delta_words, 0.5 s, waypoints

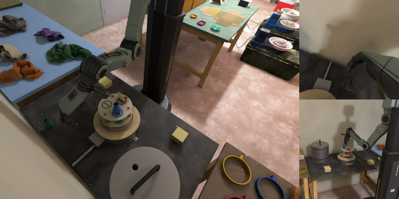R -263 609 362, 0 100 0, -81 0 -58, 36, tips 19 29 149, 31 83 150, 8 84 150, -13 49 79. Base. Camera 816, 6 78 63, 100 -8 0

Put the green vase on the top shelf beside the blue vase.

R left 71 up 3 away 19 cw 9 open 6t500497500i500503500m500503500r500500500 B500500500
